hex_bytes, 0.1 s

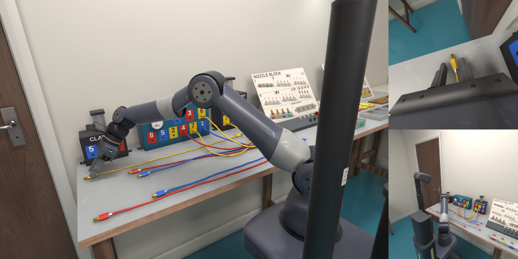R -390 372 691, -57 77 -29, -46 0 89, 32. Base. Camera 398, -2 33 94, 100 7 0

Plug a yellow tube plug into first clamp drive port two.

7DF802825800800800B65800800800
